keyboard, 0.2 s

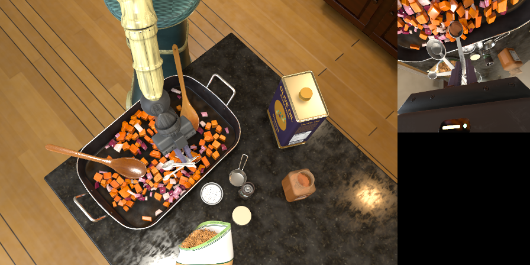R -30 1066 319, 34 84 -42, 79 -2 61, 11. Camera 1239, 1 94 35, 100 -1 0

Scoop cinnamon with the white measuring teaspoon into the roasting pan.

> a10 w5 k3 l2 x11
